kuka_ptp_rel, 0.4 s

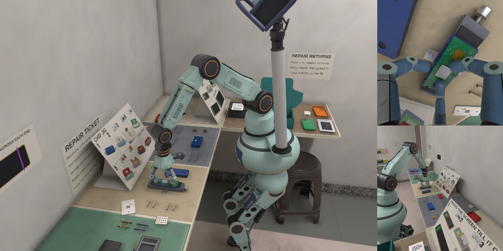R joints -28 41 95 -7 38 -42, 448 256 32, -1 -1 -100, 26 97 -1, 36, tips 0 -27 132, 22 13 133, -22 13 133. Torso joints 270. Base. Camera 349 1400 897, -1 -89 -45, -100 3 -3

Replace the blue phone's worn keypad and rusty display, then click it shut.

PTP_REL {A1 0.02, A2 0.13, A3 -0.04, A4 -0.01, A5 -0.09, A6 0.00}
GRIP(23.5)
SET_thumb({thumb_x 0.0, thumb_y 6.8, thumb_z -0.1})
SET_index({index_x -6.9, index_y -4.8, index_z 0.2})
SET_middle({middle_x 6.9, middle_y -4.4, middle_z 0.2})
